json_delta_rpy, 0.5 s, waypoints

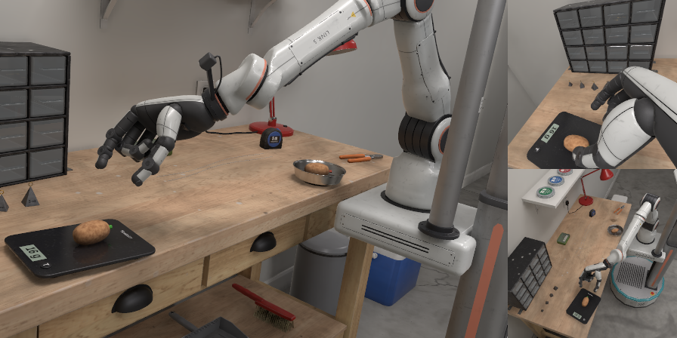R 362 705 150, 2 68 -74, 100 -2 0, 52, tips 21 16 177, 22 116 178, 9 62 105, -14 57 94, -30 55 84. Camera -405 1377 473, 55 -78 -28, -79 -60 12

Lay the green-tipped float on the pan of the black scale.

{"arm": {"position": {"x": 0.0, "y": -5.2, "z": 13.5}, "rotation": {"roll": -0.3, "pitch": 0.1, "yaw": 0.0}, "thumb": {"thumb_x": 0.1, "thumb_y": 0.1, "thumb_z": 0.0}, "index": {"index_x": 0.0, "index_y": 0.2, "index_z": 0.0}, "middle": {"middle_x": 0.0, "middle_y": -0.2, "middle_z": -0.4}, "ring": {"ring_x": -0.1, "ring_y": 0.1, "ring_z": -0.6}, "little": {"little_x": 0.2, "little_y": 0.2, "little_z": 0.3}}}
